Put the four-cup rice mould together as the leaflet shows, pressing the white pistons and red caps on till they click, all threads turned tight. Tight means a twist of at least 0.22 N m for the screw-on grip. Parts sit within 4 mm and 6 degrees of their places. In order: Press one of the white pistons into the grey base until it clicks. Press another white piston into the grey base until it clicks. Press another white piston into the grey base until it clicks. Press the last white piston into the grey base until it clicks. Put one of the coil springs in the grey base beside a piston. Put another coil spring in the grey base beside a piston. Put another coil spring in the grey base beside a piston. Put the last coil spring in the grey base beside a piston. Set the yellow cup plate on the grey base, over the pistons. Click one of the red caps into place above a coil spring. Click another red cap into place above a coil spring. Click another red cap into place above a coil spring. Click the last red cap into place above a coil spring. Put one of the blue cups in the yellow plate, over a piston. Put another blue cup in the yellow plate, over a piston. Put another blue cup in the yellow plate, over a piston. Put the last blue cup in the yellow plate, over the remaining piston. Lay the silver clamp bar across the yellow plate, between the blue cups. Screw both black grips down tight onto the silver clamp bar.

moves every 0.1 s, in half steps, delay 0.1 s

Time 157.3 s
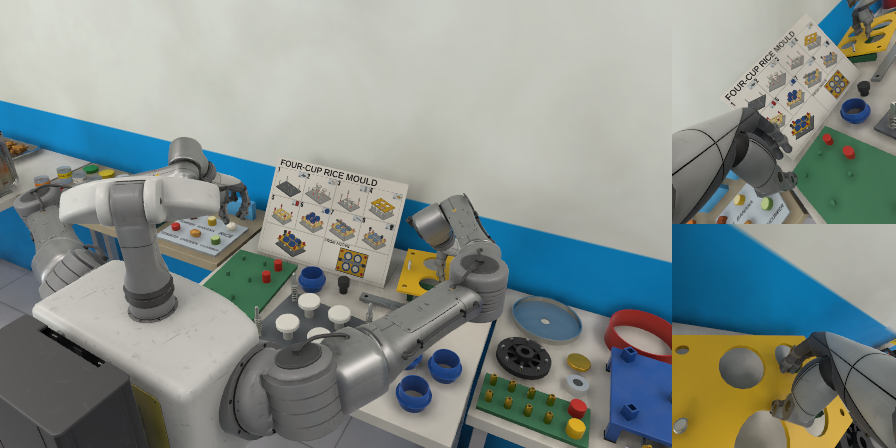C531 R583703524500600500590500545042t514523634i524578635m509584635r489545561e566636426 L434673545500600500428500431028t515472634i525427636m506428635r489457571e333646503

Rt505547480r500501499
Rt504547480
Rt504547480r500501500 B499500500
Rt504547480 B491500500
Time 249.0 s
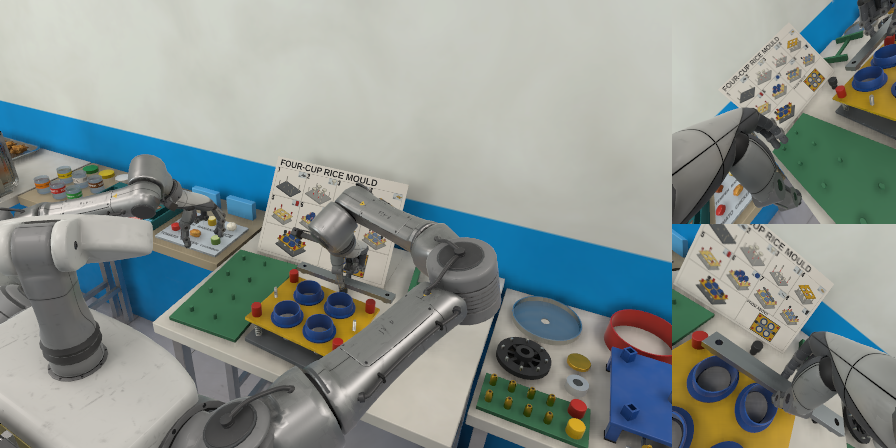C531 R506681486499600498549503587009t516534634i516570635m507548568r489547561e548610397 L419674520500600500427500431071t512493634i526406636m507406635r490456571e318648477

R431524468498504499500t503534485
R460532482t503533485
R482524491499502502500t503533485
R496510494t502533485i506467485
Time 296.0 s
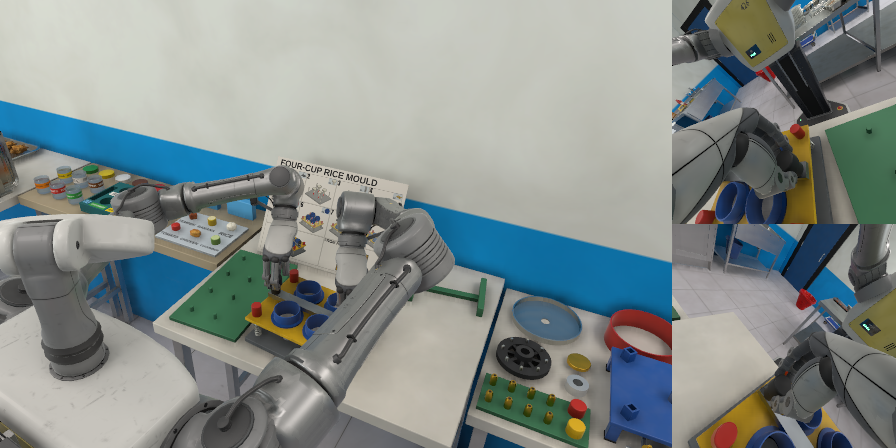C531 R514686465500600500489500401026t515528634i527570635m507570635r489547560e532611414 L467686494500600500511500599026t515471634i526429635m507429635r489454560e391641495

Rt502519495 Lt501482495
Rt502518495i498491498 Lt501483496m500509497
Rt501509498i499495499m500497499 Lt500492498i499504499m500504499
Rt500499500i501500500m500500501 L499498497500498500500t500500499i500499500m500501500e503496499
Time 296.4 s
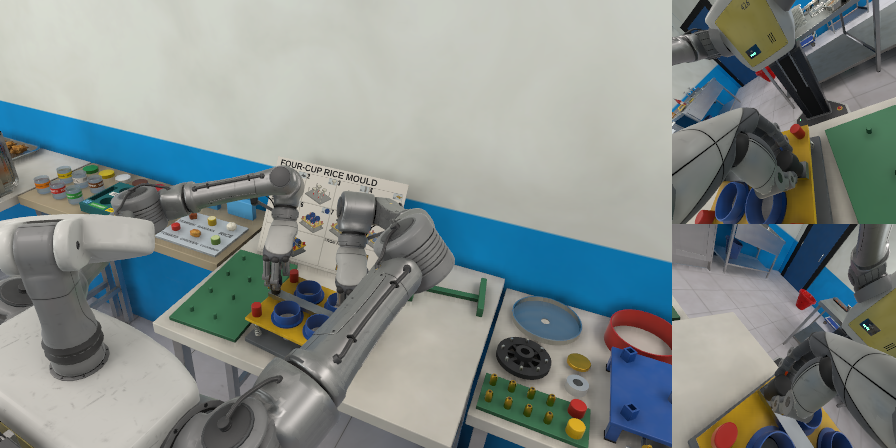C531 R514686465500600500489500401026t515528634i526570636m507570635r489547560e532611414 L467686494500600500511500599026t515471634i526429635m507429635r489454560e391641495

R500498496500498500500i500501500m500501500 Lt500501500m500499500
R500498496500496500500 L499498497500496500500i500499500
R499500497500468500500t500501500i499501500m500502500e481492511 L499498497500470500500t500500501i500499500m500499500
R499500497500426500500t500499500i500502500m500502500 L498498499500426500500t500501500i500498500m500498500
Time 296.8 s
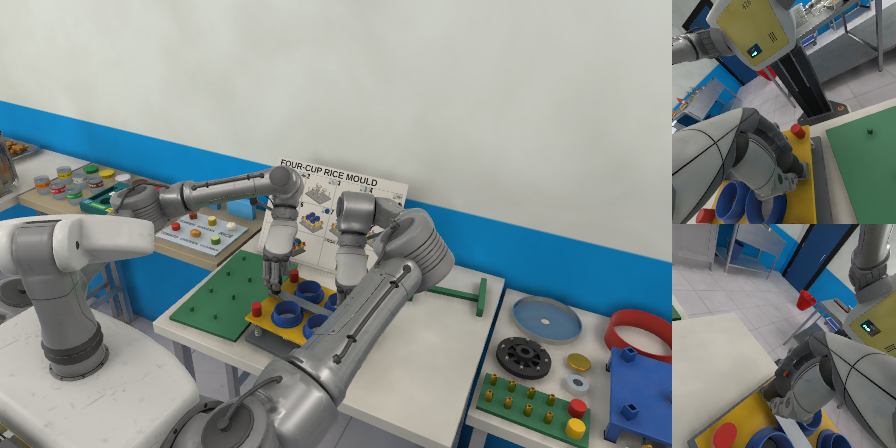C531 R514686465500600499491499400030t514526634i527571636m507571635r489547560e532610414 L467686494500600500509500600030t515473634i526427635m507427636r489454560e391640495

R497496496501398498500t499496500i500506500m500506500r500499501 L496498498500396500500t499504500i500494500m500494500r500500501
R496496498501388498500t499494500i500508500m500507500r500498505 L495496497500388500500t499505500m500493500r500502505e394492503
R499496497500388500500t499496500i499506500r500497507 L497496496501388498500r500503507
R502496496500388500500t500499500r500497507e496450480 L501496498501386498500t500502500r500503507
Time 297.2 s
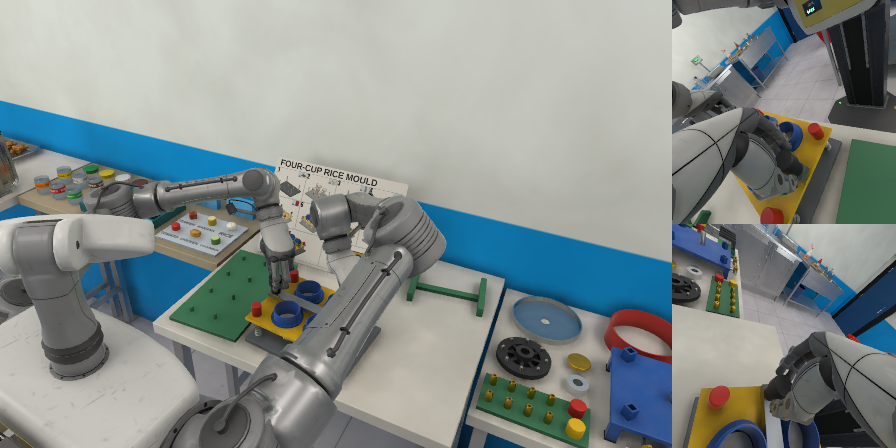C531 R514686465500600500553500415038t514523634i526577636m507577635r489546562e528603414 L467687494499600500447499585038t514476634i526422636m507422636r489454562e373640496

R502496496500390500500r500499506 L502498496499388497500r500501506
R501498498501394498500 L502496496499394497500
R501498498502396501500r500500503e512484479 L501498494502396496500e463522493
R502498496502392501500 L503498495502394496500r500500501e488550496
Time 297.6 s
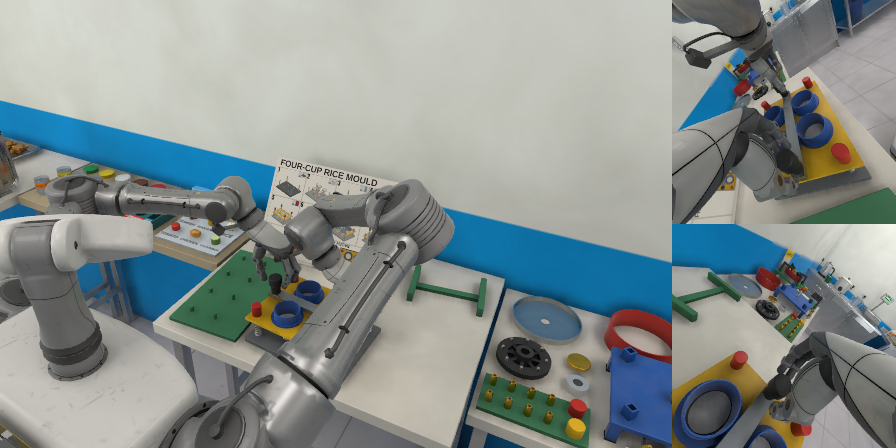C531 R514686465500600500599500490042t514521634i526580636m507579635r489544570e531591406 L466686495498600500401498511042t514478634i526421636m507420636r489457570e354636494

R502498496502390501500 L503498495502388496500
R502498496502390501500e559488425 L504498496501386498500
R502496496502388501500t501504500i500496500m500497500 L504496496503386499500t501497500i500504500m500504500
R502498496501388503500t501506500i500494500m500495500 L504498497502388501500t501495500i500505500m500506500
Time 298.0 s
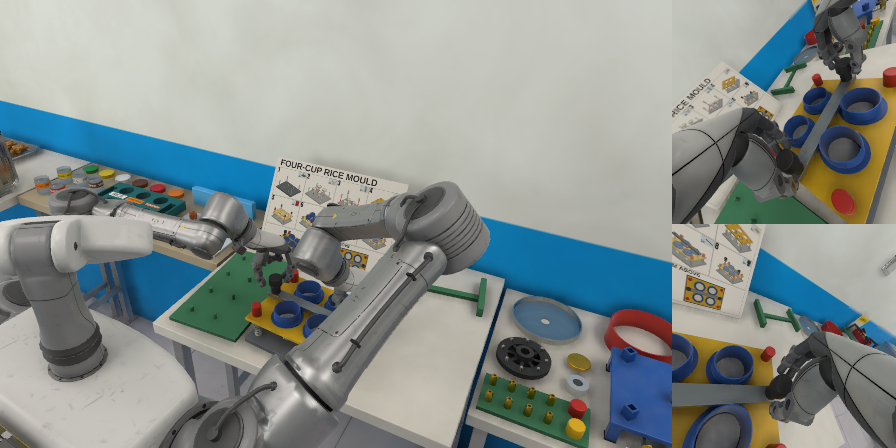C531 R514686465500600500582500557042t514521634i526580636m507579635r489543571e539587394 L466687494500600499418499443042t514478634i526421636m507420636r489457571e357643494

R503498495502410501500i500494500m500495500 L504496497502408501500t501495500i500506500m500506500
R504498497502454501500t501505500i500494500m500495500 L502496496504452502500t501496500i500506500m500506500
Rt501504500i500494500m500495500 Lt501496500i500506500m500506500
R496498500501502503500t501504500i500499499m500495500 L496500500t501496500i500506500m500506500
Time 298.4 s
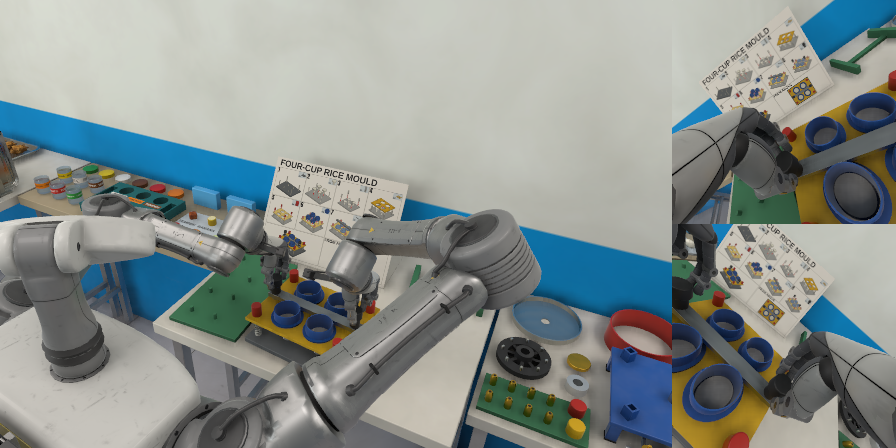C531 R515686465501600500533500594030t515528634i526573636m507573635r489543571e550590381 L467686494500600500466500406030t515473634i526428636m507427636r489457571e373647496

R496498498501504503500t500502499i500496499m500499499 L496500500500502500500t500497499i499502499m500503498
R497498496500504500500t501510497i499493498m500496498r500500498 Lt501490497i499504498m500505497r500499498
R499498497500524500500t501516496i499489498m499493497r500500497e484494523 L499500497500524500500t502482495i498507497m499507496r500500497
R496498498500566500500t501517495i498489497m499492497r500500497 L499498497500566500500t502481495i499509498m499509497
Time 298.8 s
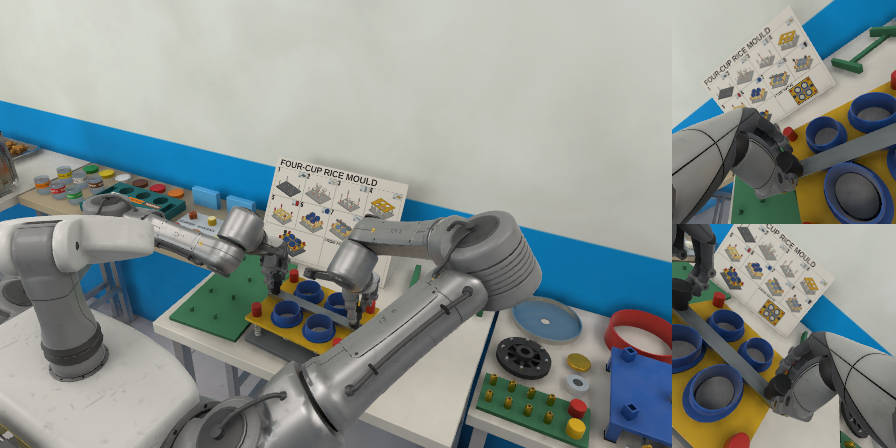C531 R515686465500600500536500593027t515529634i526573636m507572635r489543570e549589382 L467687494500600500463500407027t515472634i526430635m507429635r489456570e371647496

R496498500500598500500t501518495i498488497m499492497r500500497e443490579 L496498498500598500500t501482495r500500497
R496498500500610500500t501518495r500500497 L496498500499610497500t501482496r500500497
R498498499499612497500t501518495m500493498r500500497 L497498501499612497500t501483496r500500497
R498498499498610499500t501518495r500500497e438520581 L498498499499610497500t501483496r500499497
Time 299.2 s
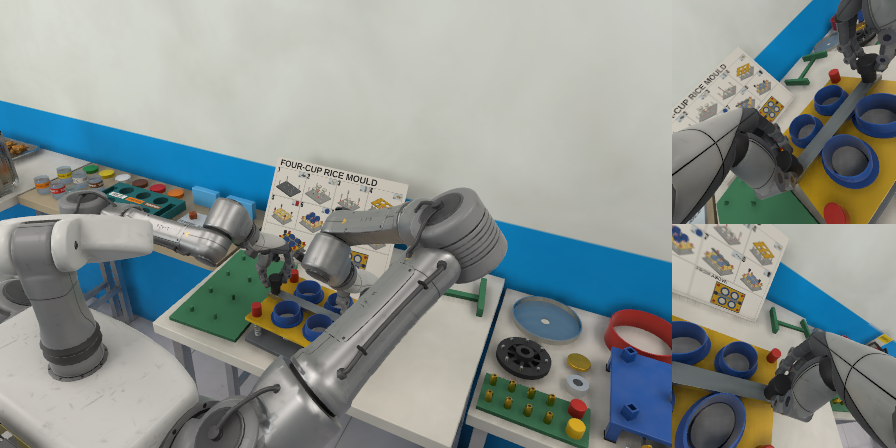C531 R515686465499600501582500557026t515529634i526572636m506571635r489543567e540588393 L467687494499600500417499444026t515471634i526430635m506429635r489457566e358644495

R498498499498608499500t501518495i498489497r500501497 L499498502499608497500t501483495i498509497r500499497
R501498498498608499500t501518495r500501497 L499498502498606499500t501483495r500499497
R501498498498608499500t501518495r500501497 L500498500500606500500t501483495r500499497
R501500498500610500500t501518495r500501498 L501498498500610500500t500484495
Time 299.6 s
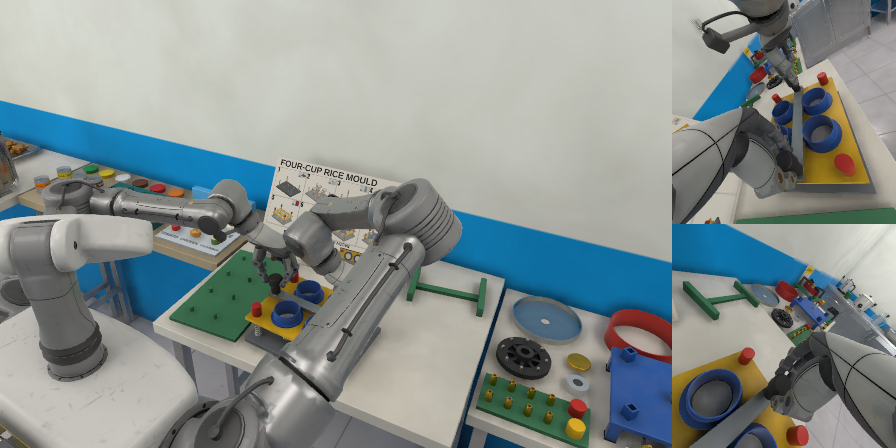C531 R514686465500600500598500481026t515529634i526572636m506570635r489544563e530593407 L467687494499600500402499520026t515471634i526429635m506428635r489456563e355637494

R502500496500612500500t501519495 L501498498498612499500t500484495r500499499
R502498496500612500500t501518495r500502499e497554525 L501498498498614499500t500484495r500498499
R502498496500612500500t501519495 L502498496500614500500t500484496
R502500496500612500500t501519495 L502498496499614502500t500484496
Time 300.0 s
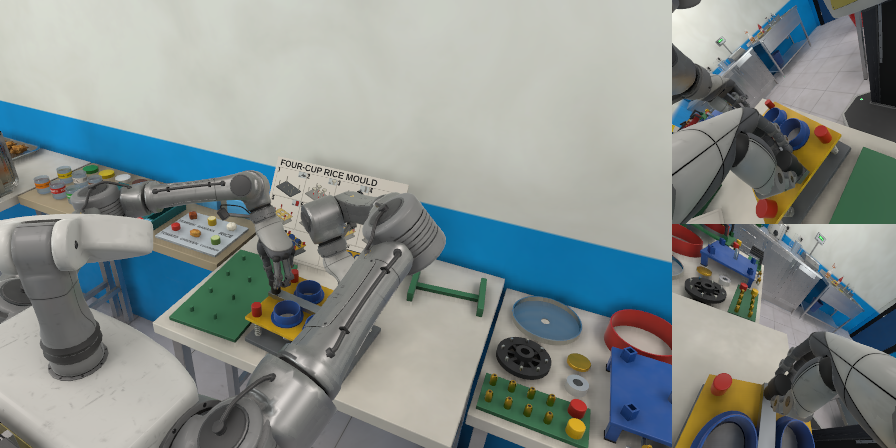C531 R514686465500600500553500415026t515529634i526571636m506570635r489545561e527603414 L466687494501600500447500584026t515470633i526429635m506428636r489454561e372641496

R503498495499600502500t501519495 L502498496499600502500t500484496e610494490
R503498495499558502500t501519495m500494498 L502496496501558503500t500484496
Rt501519495 L500496496501520503500t500484496
Rt501519495 Lt500484496
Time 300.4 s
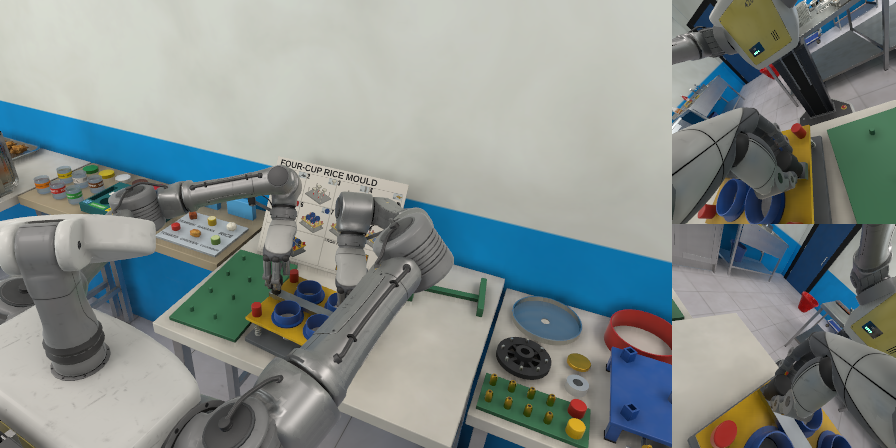C531 R514686465500600499490499400026t515529634i526571636m506570635r489547560e532611414 L467687494501600499509501600026t515471634i526429635m506428636r489453560e390640495

R499498497502500501500t501519495 Lt500483496
Rt501519495 Lt500483496
Rt501519495 Lt500483496
Rt501519495 Lt499483495
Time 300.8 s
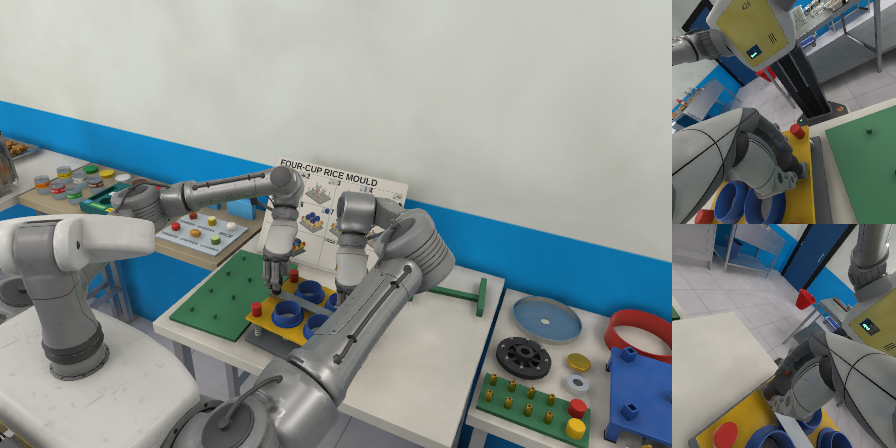C531 R514686465500600500489500401026t515529634i526571636m506570635r489547560e532611414 L467687494500600499511501599026t515471634i526430635m506429635r489453560e391640495

Rt500519495 Lt499483495
Rt500519495 Lt499483495
Rt500519495 Lt499483496
Rt500519495 Lt499483496
Rt500519495 Lt499483496
Rt500519495 Lt499483495
Rt500517495i498491497m500495498 Lt499485496i499508498m500508497
Rt500508498i499496499m500498499 Lt499493498i499504499m500504498
R500498496500498500500t500499500i501500500m500501500 Lt500501500i500499500m500499500
Ri500501500 L500496496500498500500
R500498496500496500500m500501500 L500498496500496500500i500499500m500499500
R500500496501466498500t500500499i499501500m500501500 L499498497500466500500t500501500i500499500m500499500
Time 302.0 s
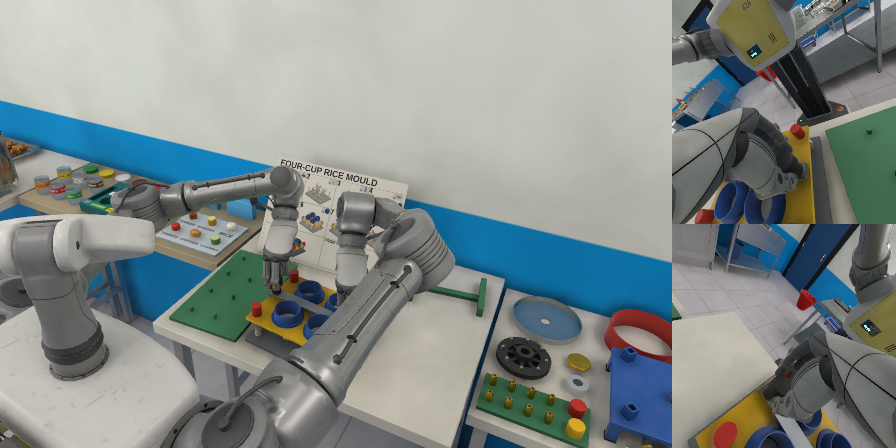C531 R514686465500600500491500400029t515527634i526572636m506571635r489547560e532611414 L467686494500600499510501600030t515474634i526428635m506428636r489453560e391640495

R499500497501422498500t500499500i500502500m500502500e471476513 L499498497502422501500t500501500i500498500m500498500
R496496498500396500500t499496500i500506500m500506500r500499502 L496498498501396498500t499505500i500494500m500494500r500501502
R495494497500390500500t499494500i500507500m500508500r500498505 L495496497501388498500t499505500i500493500m500494500r500502505
R499496497501388498500t499496500r500497507e487452489 L496496498501386498500t499503500r500501506e394488497
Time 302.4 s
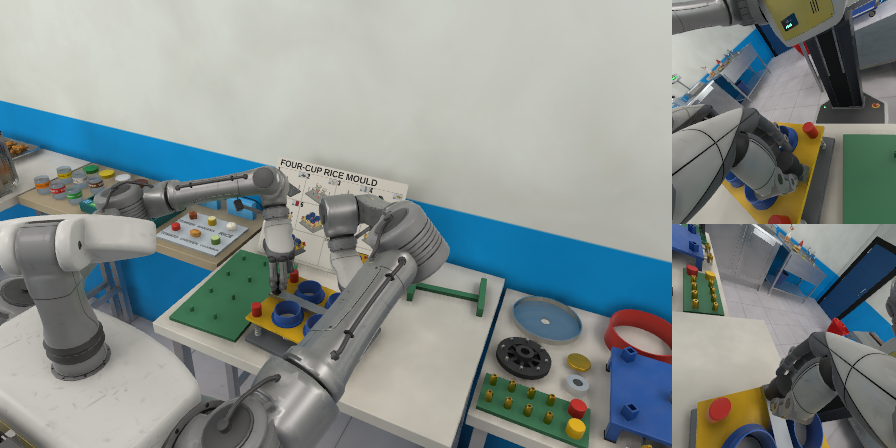C531 R514687465500600500546500411036t514524634i526576636m506575635r489546561e528603414 L467687494499600500454499589036t514476634i526424635m506424636r489454561e372640496

R504498497501386498500t500499500i500502500r500498507 L501498498501386498500r500501506
R502498496500390500500m501500500r500499505 L502498496499390497500r500501505
R502496496500396500500r500500504 L502498496500396496500m501500500r500502504
R502498496501396498500e526464457 L501498494502396496500r500501503e463522493
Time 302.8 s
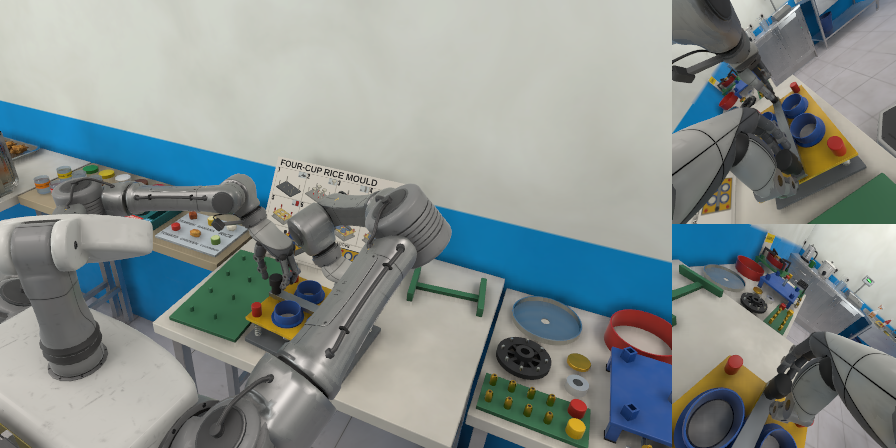C531 R514687465500600500593500464043t514521634i526580636m506580635r489543569e529595409 L466687495498600500407498536042t514478634i526420635m506421636r489455568e358636495

R501498498501392498500 L501498494501392498500e488548496
R499498497500390500500 L503498495501388498500
R501496498501390503500e561490425 L504498497503388499500r500500501
R502496496501390503500t501504500i500495500m500497500 L504498496503388499500t501496500i500503500m500504500
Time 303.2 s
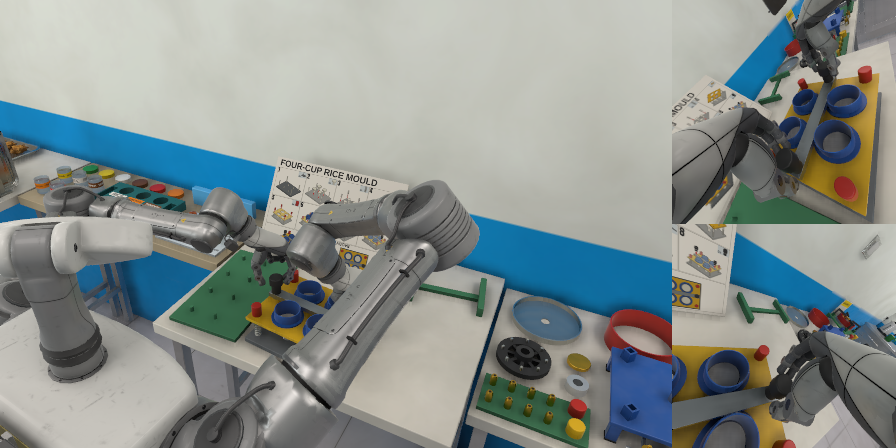C531 R514687465501600499591500541042t514522634i526580636m507579635r489543571e537589398 L466687494499600499409499460042t514478634i526420635m507421636r489456571e355642494

R503498495502388501500t501505500i500494500m500495500 L504498497503386499500t501495500i500505500m500506500
R502500496502412501500t501505500i500494500 L503498499503412499500t501495500
R502498496504458502500t501504500i500494500m500495500 L502496496504456502500t501496500i500505500m500506500
R498498499t501504500i500494500m500495500 Lt501496500i500505500m500506500
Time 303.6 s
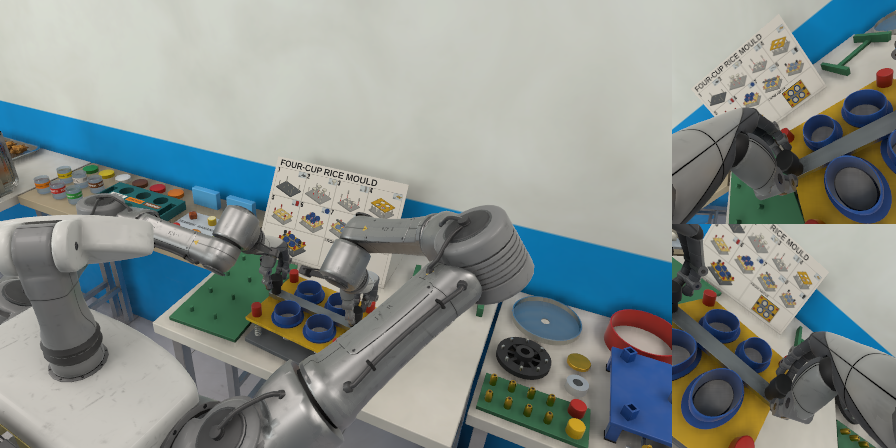C531 R515686465501600499537500593033t515526634i526574636m507575635r489544571e549590382 L467686494501600499461500408033t515474634i526425635m507426636r489456571e370647496

R496496500501502503500t501504500i500499499m500495500 L496498500502500501500t501496500i500505500m500501499
R496498498499504502500t500502500i499496499m500499500 L496498498500504500500t500501500i500502500
Rt501510497i499493498m499497498r500500498 Lt501493498i499502499m499505498r500500499
R497498496500528500500t501516496i498489498m499493497r500500497e481492524 L499500497500526500500t501486496i499506498m499509497r500500497
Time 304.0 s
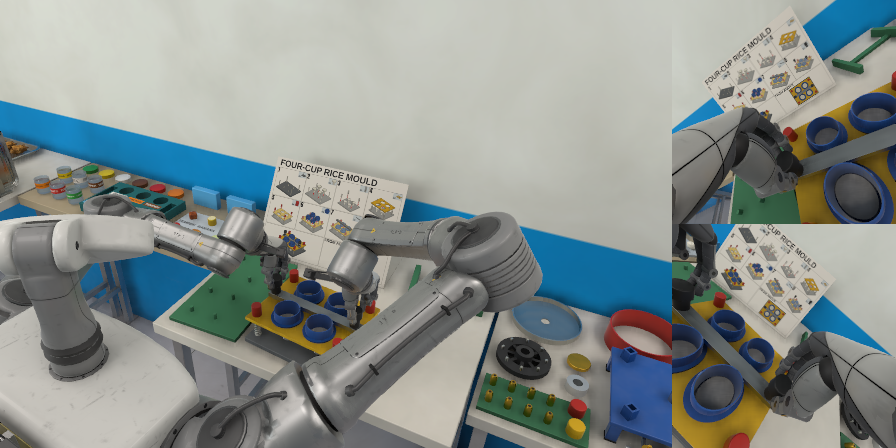C531 R515686465500600500534500594029t515528635i526573636m507573636r489544571e550590381 L467686494500600500465500406029t515473634i526428636m507427635r489456571e372647496

R497498496500570500500t501518495i498488497m499491497r500500497 L498500499500570500500t501486497
R496498500500602500500t501518495i498488497m500491497r500500497 L496498500500602500500t501486497m500508498r500500497
R496498500498612499500t501517495i498487496r500500497e433500590 L496498500500610500500t501485496i499507498m500509497r500500497
R498498499499612497500t501517495r500500497 L496498498499612497500t501483495i498508498m500510497r500500497
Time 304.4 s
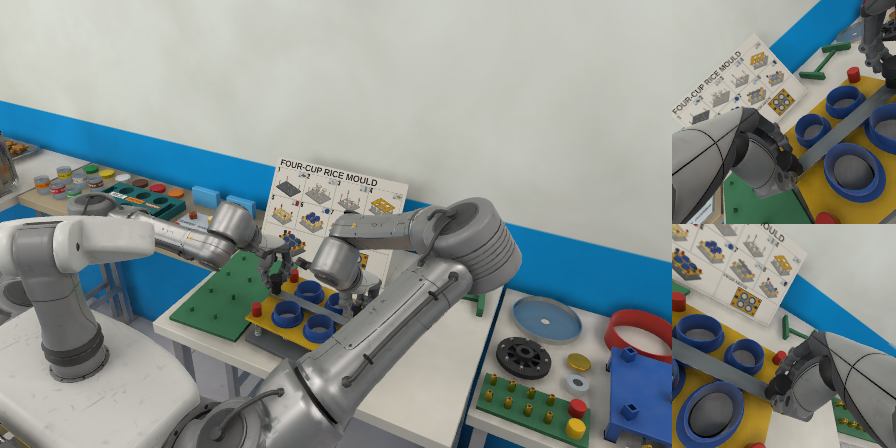C531 R515686465499600500578501563026t515530634i526572636m506571635r489544567e540588394 L467687494499600500422499438026t515471634i526429635m506428635r489456568e358644495

R499498497499610497500t501517495i498488497r500500497 L498498499499610497500t501482495r500500497
R499498497500608500500t501518495r500501497 L500498500499606497500t501483495r500499497
R499498497500608500500t501518495r500501497 L500498500498606499500t501483496r500499497
R500498496498608499500t501518495r500501497e465540552 L500498500498606499500t501483496r500499497
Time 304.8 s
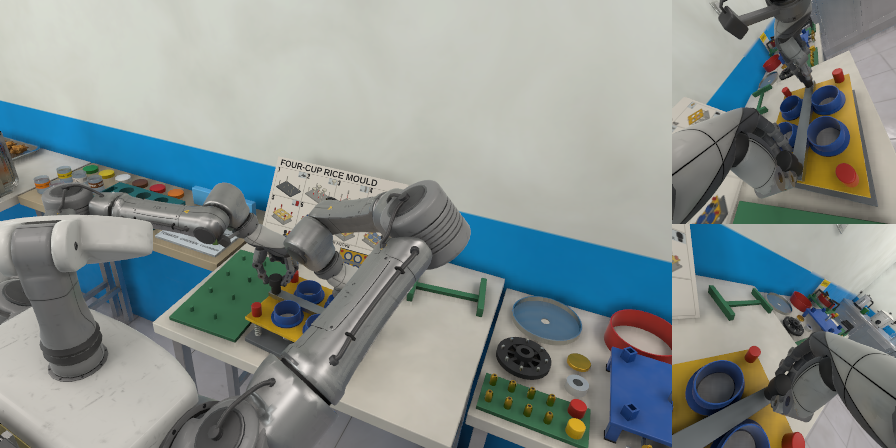C531 R514686465500600501599500488026t515529634i526571636m507571635r489544563e530594408 L467687494499600501401499512026t515470634i525428635m506428635r489456564e355638494

R502498496498610499500t501518495 L501498498498610499500t500483496i499509498r500499497
R500498496500610500500t501518495r500501498 L500498496500612500500t500483495
R500498496500610500500t501519495r499502499 L503498495500614500500t500484495m500511496r500499499
R502500496499610502500t501518495 L503498495499614502500t500484495r500499499
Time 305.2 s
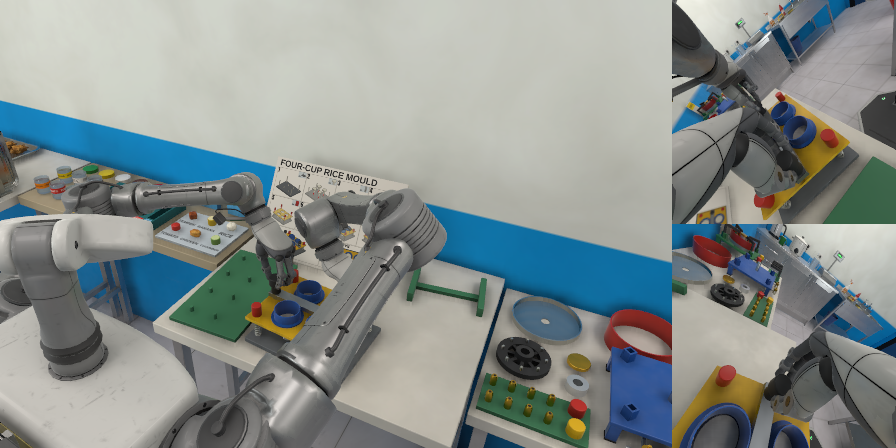C531 R514686465501600500567500426026t515529634i526571636m507571635r489545561e527601413 L467687495501600501432500573026t515470634i526428635m506428636r489455561e367640496

R500500496500610500500t501518495 L501498494499614502500t500483495e622502493
R501498494500594500500t501518495 L501498494501596503500t500483495
R503498495502552501500t501519495m500493498 L501498494501554503500t500482495m500509497
R500498496502516501500t501519495m500494498 Lt500482495
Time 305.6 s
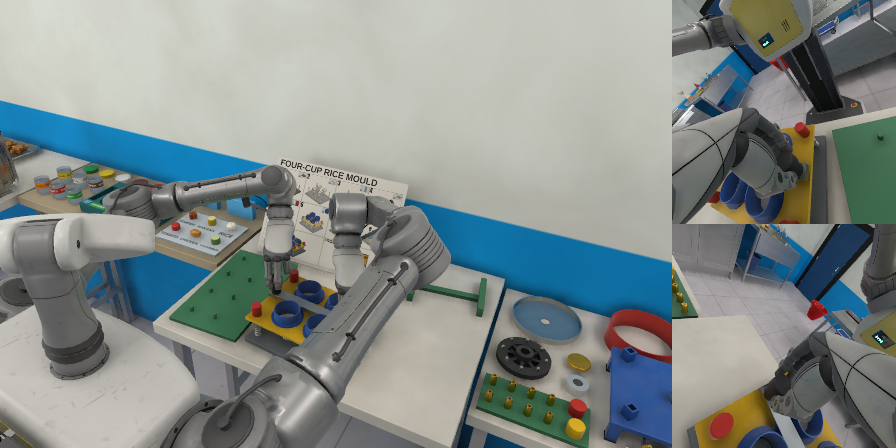C531 R514686465500600499491499400026t515529634i526571636m507570635r488547560e532611414 L467687494501600500508500600026t515471634i526429635m506429635r489454560e390641495

Rt501519495 L497498496t500482495
Rt501519494 Lt500482495
Rt500515496i499492498m500496498 Lt500486497i499506499m500507498
Rt500505499i500497499m500499499 Lt500495499i500502499m500502499
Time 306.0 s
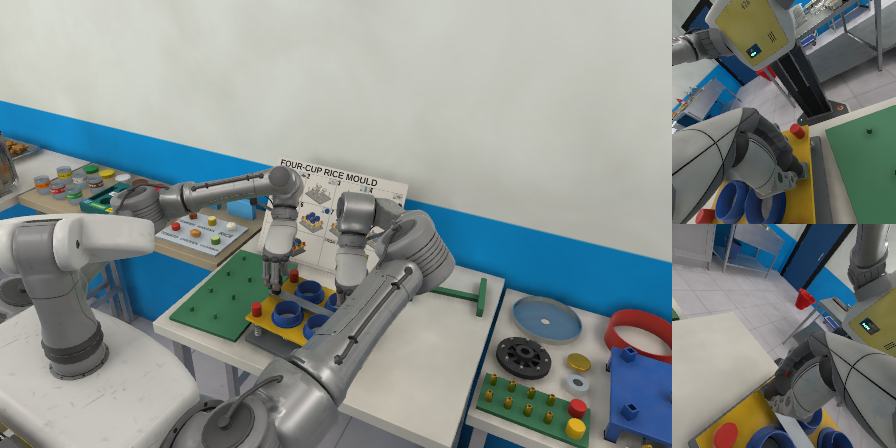C531 R514687465500600499489499401026t515528634i526571636m507570635r488547560e533611414 L467687494501600500511500599026t515471634i526429635m507429635r489454560e391641495

R500498496500498500500t500499500i500501500m500501500 Lt500501500i500499500m500499500
L499498497500498500500
R500500496500490500500i499501500m500501500 L499498497500492500500i500499500m500499500
R500500496502458501500t500500499i500501500m500501500e479484512 L499498497500460500500t500501500i500499500m500499500
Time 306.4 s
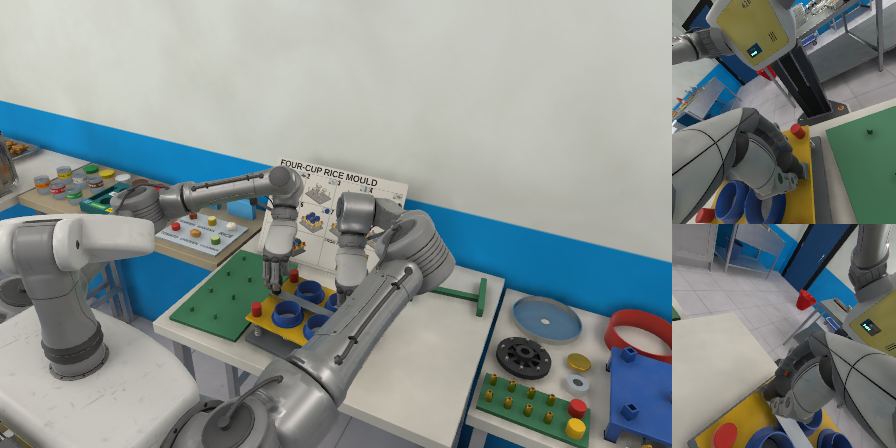C531 R514687465500600499492499400030t514526634i526572636m507571635r488547560e532611414 L467687494500600500508500600030t515473634i526428635m506427636r489454560e390641495

R499498497502424501500t500498500i500503500m500504500 L499498497500424500500t500502500i500497500m500497500
R496496498501408498500t499495500i500508500m500507501r500499503 L496498498500406500500t499506500i500493500m500493500r500501503e414500507
R497496496501404498500t500499500i499496499m500499500r501497511 L495498497500404500500t500498500i500502500m500503500r500503511
R499496497501404498500t500501500i499493499m500496500 L499496497501404498500t501494500i500505500
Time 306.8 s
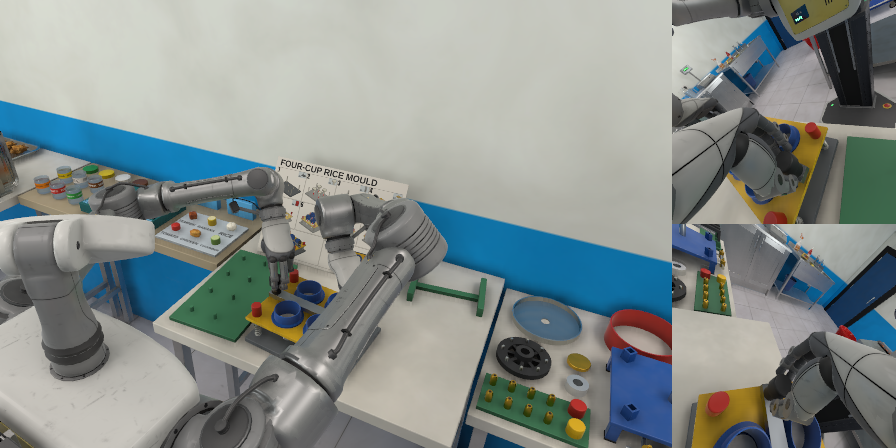C531 R514687465500600500543500410038t514523634i526577636m507576635r489546562e529605414 L467687494499600500457499590038t514477634i526423635m506423636r489454562e378641496

R501496498500410500500t500502500i500493500m500495500 L502498496499410497500t501494500i500505500e418486495
R501498498500444500500i500501500m500496500 L502498496499444497500t501495500i499505500m500500499
Rm500496500 Lt501492498i499503499m500504498
Ri500500499m500495500 Lt502476493i498511497m500512495r500500498
